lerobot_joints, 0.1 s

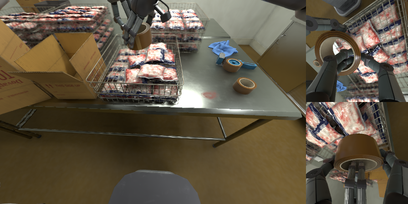R joints 129 18 -87 93 101 -76 -72, 620 83 328, 35 34 -87, -85 51 -14, 97, tips 0 -55 146, 12 58 147, -12 60 147. L joints 133 24 -107 53 -53 102 89, 645 125 329, -6 -20 -98, 52 83 -20, 10, tips 0 15 145, 12 -11 147, -12 -13 146. Torso joints 187. Camera 190 5 484, 59 4 -80, 5 -100 -1
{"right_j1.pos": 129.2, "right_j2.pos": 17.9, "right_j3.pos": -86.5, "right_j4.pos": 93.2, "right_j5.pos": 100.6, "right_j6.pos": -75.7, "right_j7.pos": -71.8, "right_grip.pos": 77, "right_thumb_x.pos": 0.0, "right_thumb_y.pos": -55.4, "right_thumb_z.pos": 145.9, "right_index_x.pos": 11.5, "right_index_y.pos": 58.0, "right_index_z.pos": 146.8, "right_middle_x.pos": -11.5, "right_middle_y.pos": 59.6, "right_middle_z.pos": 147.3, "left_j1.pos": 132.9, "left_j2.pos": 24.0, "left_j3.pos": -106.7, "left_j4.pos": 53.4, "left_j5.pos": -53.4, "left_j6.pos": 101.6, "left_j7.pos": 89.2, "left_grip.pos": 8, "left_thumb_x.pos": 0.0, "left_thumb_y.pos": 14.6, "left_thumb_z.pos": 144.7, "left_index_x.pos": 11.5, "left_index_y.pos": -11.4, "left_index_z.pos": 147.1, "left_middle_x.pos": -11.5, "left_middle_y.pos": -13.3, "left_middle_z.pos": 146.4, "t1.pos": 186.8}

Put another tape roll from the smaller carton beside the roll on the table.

{"right_j1.pos": 129.2, "right_j2.pos": 17.9, "right_j3.pos": -86.5, "right_j4.pos": 93.2, "right_j5.pos": 100.6, "right_j6.pos": -75.7, "right_j7.pos": -71.8, "right_grip.pos": 63, "right_thumb_x.pos": 0.0, "right_thumb_y.pos": -30.4, "right_thumb_z.pos": 145.4, "right_index_x.pos": 11.5, "right_index_y.pos": 36.5, "right_index_z.pos": 147.8, "right_middle_x.pos": -11.5, "right_middle_y.pos": 40.2, "right_middle_z.pos": 148.8, "left_j1.pos": 132.9, "left_j2.pos": 24.0, "left_j3.pos": -106.7, "left_j4.pos": 53.3, "left_j5.pos": -53.3, "left_j6.pos": 101.6, "left_j7.pos": 89.2, "left_grip.pos": 0, "left_thumb_x.pos": 0.0, "left_thumb_y.pos": -6.3, "left_thumb_z.pos": 134.9, "left_index_x.pos": 11.5, "left_index_y.pos": 9.3, "left_index_z.pos": 137.1, "left_middle_x.pos": -11.5, "left_middle_y.pos": 4.1, "left_middle_z.pos": 138.5, "t1.pos": 186.8}
